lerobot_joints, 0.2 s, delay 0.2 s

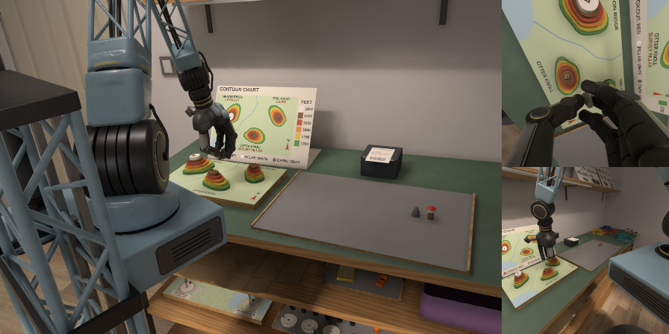R joints -47 30 -8 121 -16 18 54, 541 359 145, 25 1 -97, 97 4 25, 10, tips 0 -13 175, 30 1 174, 0 20 179, -30 -1 175. Torso joints 565. Base. Camera -219 -661 661, 59 69 -42, 73 -68 -9
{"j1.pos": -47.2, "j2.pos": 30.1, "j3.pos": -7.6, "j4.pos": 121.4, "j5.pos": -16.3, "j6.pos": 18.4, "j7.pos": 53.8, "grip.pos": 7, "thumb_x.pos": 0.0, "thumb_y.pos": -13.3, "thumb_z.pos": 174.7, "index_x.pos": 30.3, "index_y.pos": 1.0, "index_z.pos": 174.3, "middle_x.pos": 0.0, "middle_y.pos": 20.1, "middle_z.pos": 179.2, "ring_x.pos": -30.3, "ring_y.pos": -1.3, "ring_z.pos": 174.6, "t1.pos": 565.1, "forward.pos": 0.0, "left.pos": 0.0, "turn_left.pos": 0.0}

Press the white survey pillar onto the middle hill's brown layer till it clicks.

{"j1.pos": -53.4, "j2.pos": 31.6, "j3.pos": -9.9, "j4.pos": 121.7, "j5.pos": -17.8, "j6.pos": 16.9, "j7.pos": 59.8, "grip.pos": 0, "thumb_x.pos": 0.0, "thumb_y.pos": -2.8, "thumb_z.pos": 170.3, "index_x.pos": 30.3, "index_y.pos": 0.9, "index_z.pos": 174.3, "middle_x.pos": 0.0, "middle_y.pos": 1.5, "middle_z.pos": 172.3, "ring_x.pos": -30.3, "ring_y.pos": -0.8, "ring_z.pos": 174.6, "t1.pos": 565.8, "forward.pos": 0.1, "left.pos": 0.1, "turn_left.pos": 0.0}
